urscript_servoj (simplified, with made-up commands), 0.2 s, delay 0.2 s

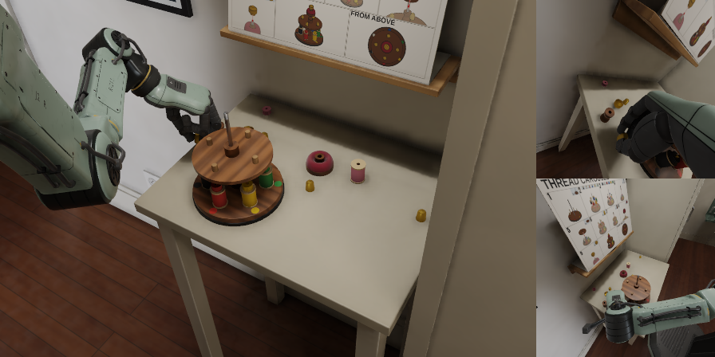R joints -54 19 73 -37 -92 90, 494 355 56, 1 0 -100, 79 -61 0, 8, tips 20 43 148, 31 70 150, 8 70 150, -13 49 72. Torso joints 787. Camera 41 -454 800, 44 56 -70, 73 -67 -8
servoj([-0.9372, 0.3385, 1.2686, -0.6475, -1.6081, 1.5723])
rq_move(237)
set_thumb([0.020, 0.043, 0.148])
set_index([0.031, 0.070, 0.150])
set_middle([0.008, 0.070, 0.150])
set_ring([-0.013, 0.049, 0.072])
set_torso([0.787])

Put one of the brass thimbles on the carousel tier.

servoj([-1.0231, 0.2119, 1.6040, -0.6682, -1.8288, 1.5085])
rq_move(255)
set_thumb([0.020, 0.052, 0.145])
set_index([0.030, 0.066, 0.149])
set_middle([0.007, 0.066, 0.148])
set_ring([-0.013, 0.050, 0.069])
